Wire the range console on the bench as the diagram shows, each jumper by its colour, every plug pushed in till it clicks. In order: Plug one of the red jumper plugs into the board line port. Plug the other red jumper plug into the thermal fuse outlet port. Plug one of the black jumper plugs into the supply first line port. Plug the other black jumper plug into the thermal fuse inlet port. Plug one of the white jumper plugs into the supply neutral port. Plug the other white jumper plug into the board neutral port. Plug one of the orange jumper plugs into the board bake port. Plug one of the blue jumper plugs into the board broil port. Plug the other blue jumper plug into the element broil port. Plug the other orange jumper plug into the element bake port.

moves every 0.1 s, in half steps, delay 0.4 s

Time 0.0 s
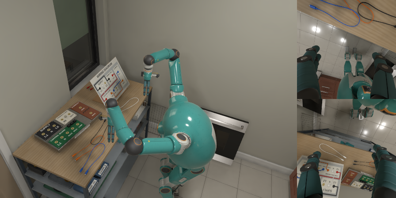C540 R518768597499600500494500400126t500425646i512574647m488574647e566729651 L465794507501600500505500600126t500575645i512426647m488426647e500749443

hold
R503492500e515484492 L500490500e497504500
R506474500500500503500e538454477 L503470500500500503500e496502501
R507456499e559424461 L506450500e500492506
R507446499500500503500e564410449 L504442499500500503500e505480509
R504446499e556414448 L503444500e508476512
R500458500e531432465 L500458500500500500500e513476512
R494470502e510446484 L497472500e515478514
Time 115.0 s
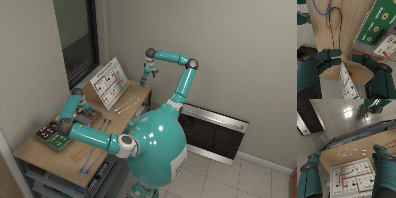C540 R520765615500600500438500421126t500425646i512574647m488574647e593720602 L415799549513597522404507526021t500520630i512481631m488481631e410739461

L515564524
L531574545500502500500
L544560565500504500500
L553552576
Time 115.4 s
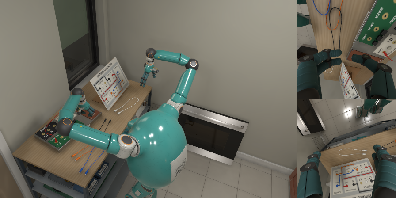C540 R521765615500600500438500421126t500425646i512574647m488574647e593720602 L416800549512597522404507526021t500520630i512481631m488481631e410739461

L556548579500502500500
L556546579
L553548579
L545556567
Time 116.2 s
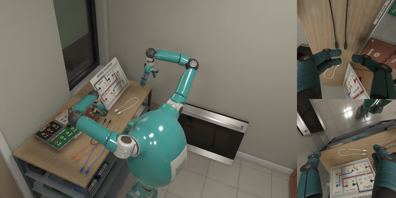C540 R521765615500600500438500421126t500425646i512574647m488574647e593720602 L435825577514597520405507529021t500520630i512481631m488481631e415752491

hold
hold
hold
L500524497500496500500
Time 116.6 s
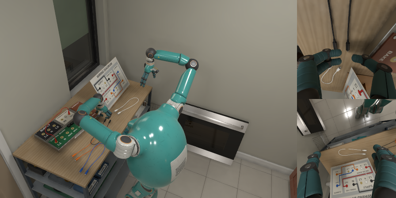C540 R521765615500600500438500421126t500425646i512574647m488574647e593720602 L439838583514597520405507529021t500520630i512481631m488481631e419760500

L500546497503490500500e501514504
L502548499
L500536500
L500532500
L500524500
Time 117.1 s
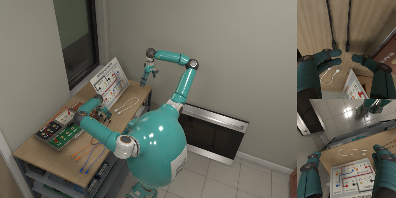C540 R521765615499600500438500421126t500425646i512574647m488574647e593720602 L439840583513597521404507528021t500520630i512481631m488481631e419761500

L500516500
hold
hold
L499514498498498501500i500499502
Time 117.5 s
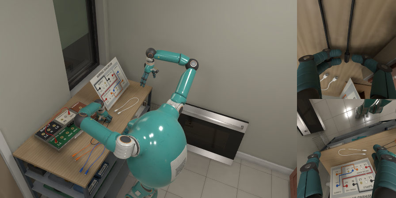C540 R521765615499600500438500421126t500425646i512574647m488574647e593720602 L439849583513597523403507525021t500520630i512482630m488481631e420765501

hold
hold
Lt500496500i500502502m500504500
Lt500495500i500503501m500505500
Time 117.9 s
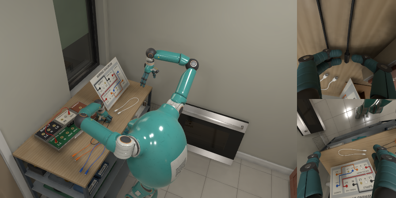C540 R521765615500600500438500421126t500425646i512574647m488574647e593720602 L440849583513596523403508525021t500520630i512482629m488482630e420766501

Li500504501
Lt500496500i500504501m500505500
Lt500497500i500504501m500504500
Lt500497500i500503501m500504501
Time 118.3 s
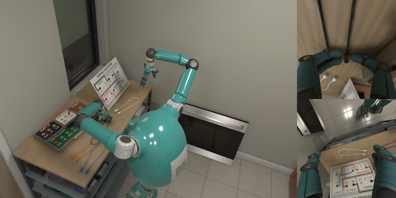C540 R521765615500600500438500421126t500425646i512574647m488574647e593720602 L440849583514596523403508524019t500519630i512482630m488482630e420766501

Lt500502500i500498501m500499500
Lt500499499i500500501m500502499
Li500500501
hold
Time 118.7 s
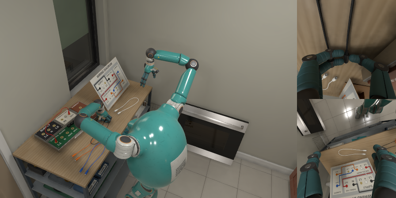C540 R521765615500600500438500421126t500425646i512574647m488574647e593720602 L439849583514596522403508524008t500513630i512488629m488488630e420766501

Lt500498500
hold
hold
L499476498498504501500
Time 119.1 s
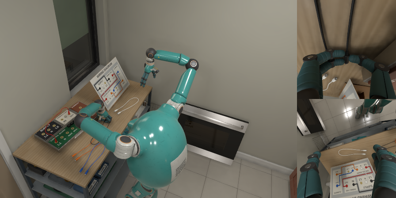C540 R521765615500600500438500421126t500425646i512574647m488574647e593720602 L440850583512597523403507524007t500513628i512489628m488489630e420766501

L496440495496510501500
L492418494490526504500t500498499i500502500m500503499
L490422485483540507500t500497499i500503499
L482426476480544510500i500504499m500504499
L474426467479544513500t500496498m500504498
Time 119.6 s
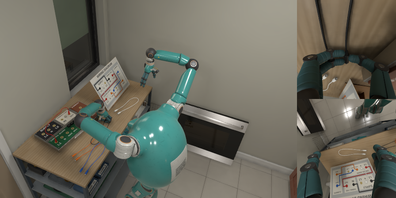C540 R521765615500600500438500421126t500425646i512574647m488574647e593720602 L439848582512597522403507525007t500513629i512488629m488489630e420765501

L467426460481544514500t500495497i500504498m500505497
L463424452482542516500t500494497i500505498
L461426449485538516500m500506497
L458428446486536515500t500493496i500505497
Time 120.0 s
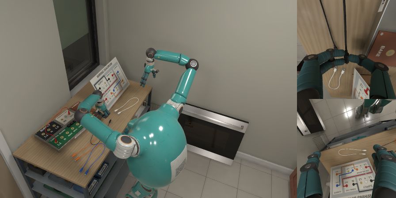C540 R521765615499600500438500421126t500425646i512574647m488574647e593720602 L437831579511599508413506548006t500513629i512489630m488489630e421755502

L457428445486532515500
L457430445489528515500t500492496i500506497m500507497
L457432445489526515500
L456432443490524516500t500491495i500507496m500508496
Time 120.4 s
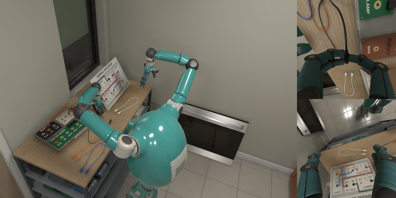C540 R521765615499600500438500421126t500425646i512574647m488574647e593720602 L428814569500600494431504572006t500513629i512489630m488489630e421744499

L454432442492522515500
L454432442493520514500t500490494i500509495m500510495
L454432442493520514500
L456434440495518515500
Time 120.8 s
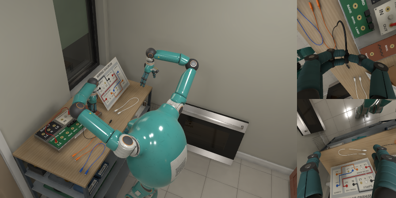C540 R521765615499600500438500421126t500425646i512574647m488574647e593720602 L418798556486598487449504586006t500512630i512489630m488489631e420734489

L456434440495516515500t500489493i500510494m500511494e503468439
L454434442495514515500e507468441
L454432442496512514500t500488492i500510493
L453436440496510514500
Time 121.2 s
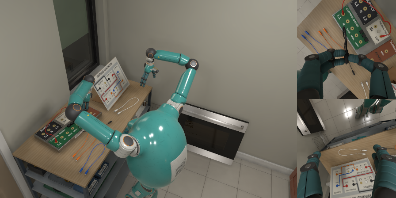C540 R521765615499600500438500421126t500425646i512574647m488574647e593720602 L409785545475596486462503592005t500512630i512490631m488489631e418726477

L453436440496504514500t500487492i500511493m500512493
L453434440496500514500
L454432442496500517500t500486491i500512492m500513492e517476450
L454434442496500517500e522470452
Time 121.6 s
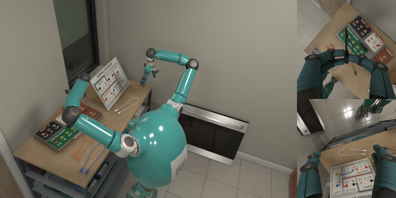C540 R521765615499600500438500421126t500425646i512574647m488574647e593720602 L399770532462592487473502596005t500512630i512490631m488489631e419720463

L454434442496500517500e518480457
L453438440496500517500t500485490i500513491m500514492
L454436442497500518500
L458444446496500520500t500484489i500514490m500515491
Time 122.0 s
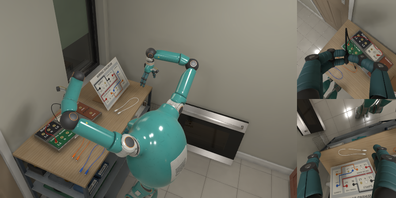C540 R521765615499600500438500421126t500425646i512574647m488574647e593720602 L387753517451586486476502597005t500512630i512490631m488489631e421716452

L466452455496500520500
L475464469496498520500
L487482482t500483488i500515489m500516490
L496494495498500504500
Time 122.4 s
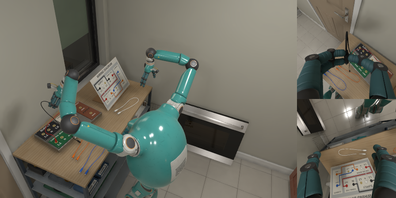C540 R521765615499600500438500421126t500425646i512574647m488574647e593720602 L376739504440579484476501597005t500512630i512490631m488489631e424713443

hold
hold
hold
hold
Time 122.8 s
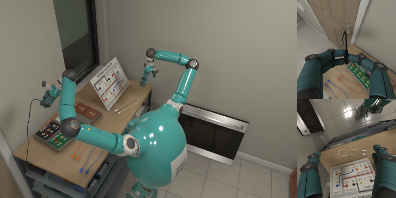C540 R521765615499600500438500421126t500425646i512574647m488574647e593720602 L370731497431571482475500597005t500512630i512490630m488489631e426713438

hold
hold
hold
hold
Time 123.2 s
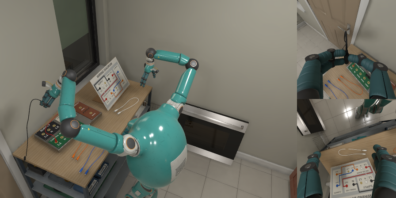C540 R521765615500600500438500421126t500425646i512574647m488574647e593720602 L370730497431570482476501597005t500512630i512490630m488489631e426713438

hold
hold
hold
hold
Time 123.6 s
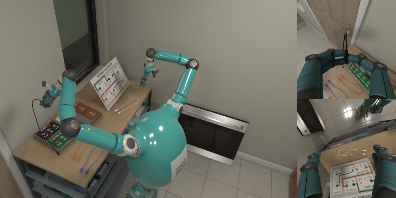C540 R521765615499600500438500421126t500425646i512574647m488574647e593720602 L370730497431570482476501597005t500512630i512490630m488489631e426713438

hold
hold
hold
hold
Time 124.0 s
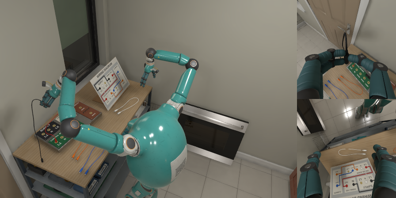C540 R521765615500600500438500421126t500425646i512574647m488574647e593720602 L370730497431570482476501597005t500512630i512490630m488489631e426713438

hold
hold
Lt500483489i500516488
hold
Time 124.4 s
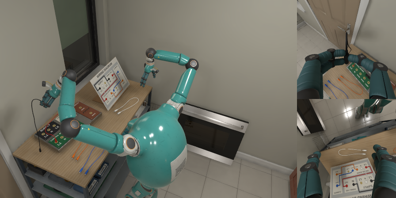C540 R521765615500600500438500421126t500425646i512574647m488574647e593720602 L370730497431570482476501597005t500512630i512490630m488489631e426713438

hold
hold
hold
hold
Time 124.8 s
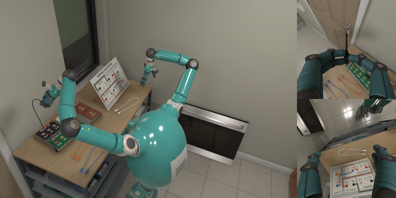C540 R521765615500600500438500421126t500425646i512574647m488574647e593720602 L370730497431570482476501597004t500512630i512490630m488489631e426713438

hold
hold
hold
hold
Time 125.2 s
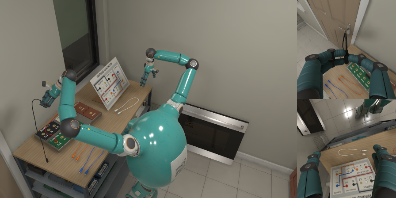C540 R521765615500600500438500421126t500425646i512574647m488574647e593720602 L370730497431570482476501597004t500512630i512490630m488489631e426713438

hold
hold
hold
hold
